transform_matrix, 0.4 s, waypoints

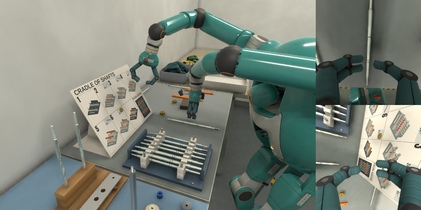R 584 -268 224, 29 -1 -96, 92 -27 28, 31, tips 0 -24 129, 12 23 131, -12 24 130. L 335 -225 52, 0 0 -100, -52 -86 0, 20, tips 0 19 129, 12 -18 131, -12 -18 131. Base. Camera 652 652 554, -14 -89 -43, -99 15 1
right matrix: 0.259 0.922 0.289 0.584 0.963 -0.269 -0.005 -0.268 0.073 0.279 -0.957 0.224; gripper: 0.031; thumb: 0.000 -0.024 0.129; index: 0.012 0.023 0.131; middle: -0.012 0.024 0.130
left matrix: 0.855 -0.518 -0.001 0.335 -0.518 -0.855 0.002 -0.225 -0.002 -0.001 -1.000 0.052; gripper: 0.020; thumb: 0.000 0.019 0.129; index: 0.012 -0.018 0.131; middle: -0.012 -0.018 0.131
base: 0.000 0.000 0.000

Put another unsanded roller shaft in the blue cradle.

right index: 0.012 0.024 0.131; middle: -0.012 0.023 0.130
left matrix: 0.855 -0.519 -0.002 0.335 -0.519 -0.855 0.003 -0.226 -0.003 -0.001 -1.000 -0.003; thumb: 0.000 0.018 0.129; index: 0.012 -0.019 0.131; middle: -0.012 -0.019 0.131
